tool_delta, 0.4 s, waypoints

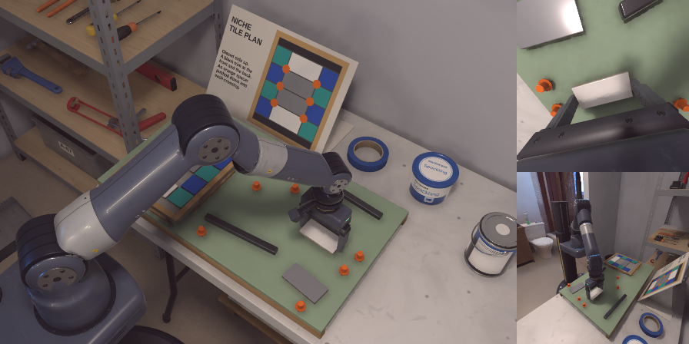R 149 1116 761, 0 100 1, -76 0 65, 98. Base. Camera 1917, 0 76 65, 100 0 0

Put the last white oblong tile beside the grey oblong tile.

R498548461500500500492 B500500500
